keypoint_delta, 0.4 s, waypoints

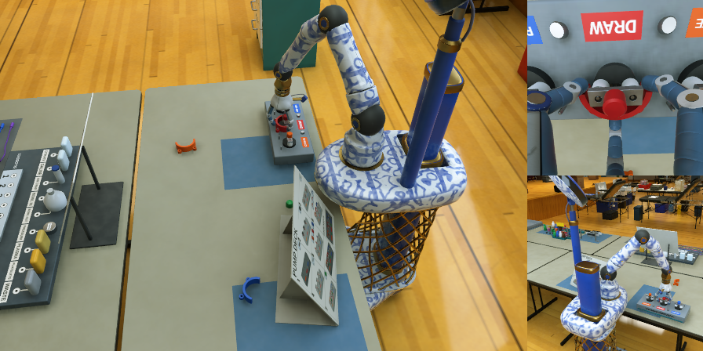R 55 1286 1523, -2 100 0, -44 -1 -90, 65, tips 0 -46 147, 42 20 146, -25 15 149. Base. Camera 2166, -1 73 69, 100 1 0

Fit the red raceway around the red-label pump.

R500501500504500508496500492t500501500i496502500m483510501 B500500500
